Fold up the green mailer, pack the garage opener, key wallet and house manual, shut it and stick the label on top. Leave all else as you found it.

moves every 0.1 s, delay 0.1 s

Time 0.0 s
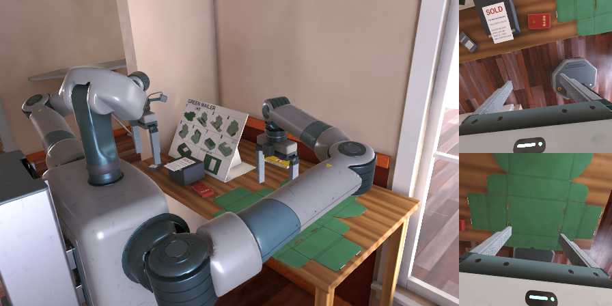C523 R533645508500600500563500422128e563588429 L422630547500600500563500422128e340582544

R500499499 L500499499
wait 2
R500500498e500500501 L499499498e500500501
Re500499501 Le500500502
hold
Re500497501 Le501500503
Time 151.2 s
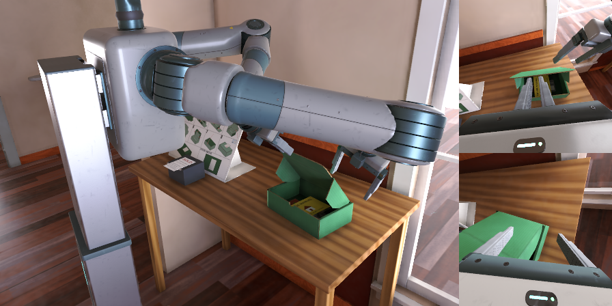C523 R589642509487588546566542438119e575557404 L544614511560567544559500419018e519532556

R476510562502484510500
R474512556503486509500e503524564 L498499500
R472514549502489507500
R469517538501493504500
R468518528
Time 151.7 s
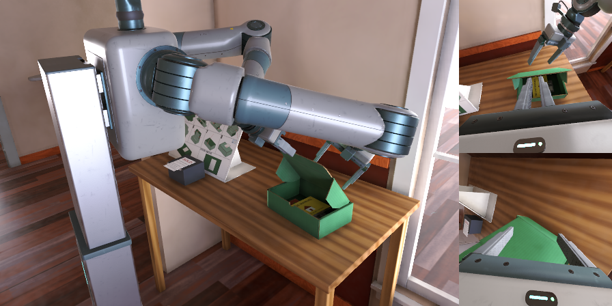C523 R579648535465583543572553455119e577567430 L544614511561567543558500419018e519532556

R477513516
R487506507
hold
hold
hold
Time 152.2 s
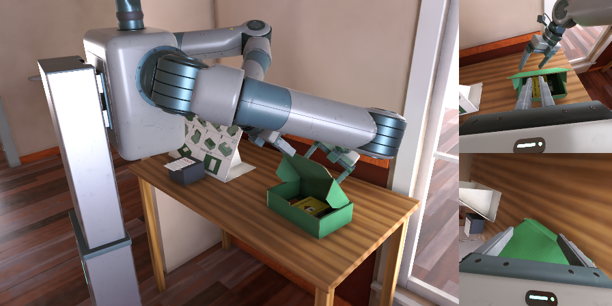C523 R572652541464583543572554456119e576570434 L544614511561567543558500419018e519532556

hold
hold
R498504498500501500500 L507504507
R497509496 L514508512500501500500
R497510496500501500500 L515509513
R497506499 L509508509
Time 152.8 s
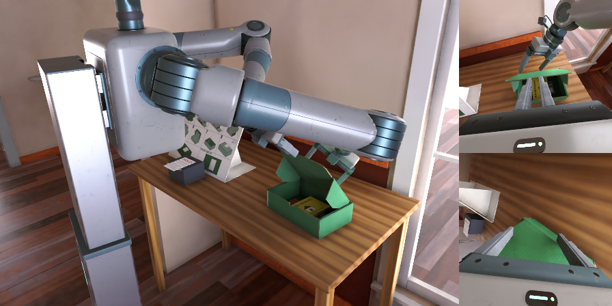C523 R572655540464583543571554456119e576571433 L548617514561567543558500418018e519533559

R498503500 L498510500
L489515493
R498501499 L485519490e504517487
R498502499 L486522491e503518487
R498503499500500500500 L489526492499500502500e502518493
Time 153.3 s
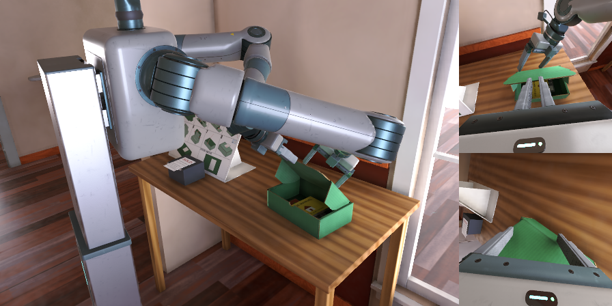C523 R572656540465583544572554456119e575572433 L545623512561567543557500418018e520538556

R498504499500499500500 L490531493497500503500e500523497
R496502498500497499500 L493533496497500504500e499523501
R495501497500495498500 L497535499496500505500
R493501496501495498500 L501535503496500506500e495527514
R492500495500495499500 L505534505495500506500e492531522
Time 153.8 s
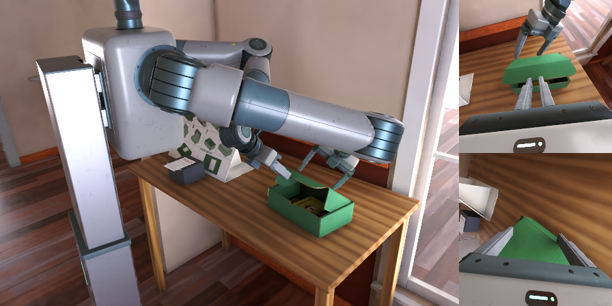C523 R572656540466583544577551461120e576572432 L540636509556573539557500418018e519548555

R492500495500495499500 L506530506495500507500e491527524
R493500496500495498500 L505527505494500508500
R493500495501494497500 L505524506494500508500
R493500495502493496500 L506522507494500507500
R493500494502491496500 L507519508495500506500
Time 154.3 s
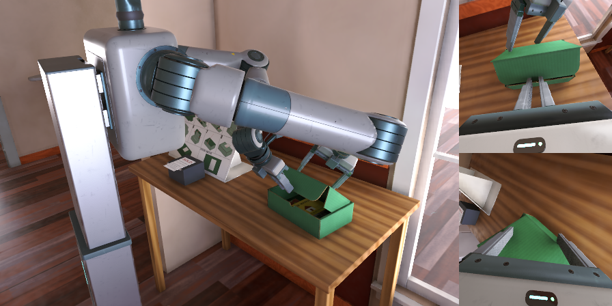C523 R570656538466583543581549469120e576572430 L543648510547582533557500418018e516557565

R493500494502490495500 L508516508495500506500
R494501494501490495500 L507513507496500505500
R494502494501490494500 L506510506496499505500
R494503494502490494500 L502509503497500505500
R495503494502490494500e501498500 L500508501497500504500e497501507
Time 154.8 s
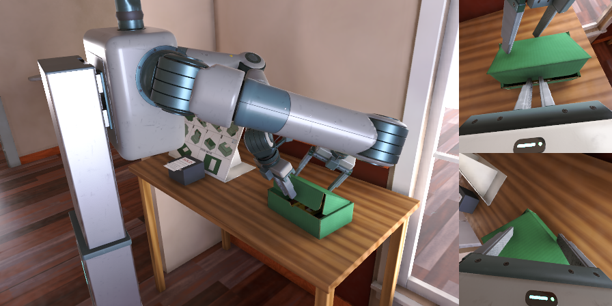C523 R568656536466585541588544482119e576572429 L546654512539588528557500418018e514560570

R495505493502490495500 L498510499497500504500e498503504
R495506494502490495500 L496511499497500504500
R496506495 L497508499
R497504496500496498500
hold
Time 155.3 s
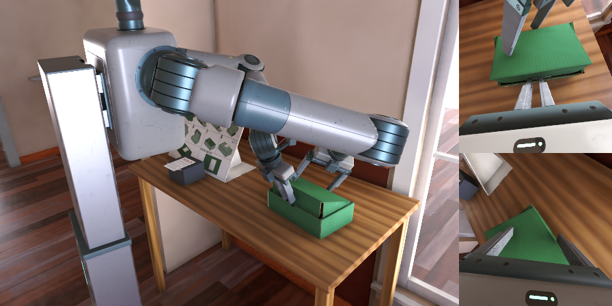C523 R567658535467585541592539493120e576572428 L545658512534591524557501418018e513561571

hold
L484492495495501500522
R498503498 L469485491490502501500
R498507498 L462485493484504501500e483496539
R498513499 L465489499481505502500e475498550
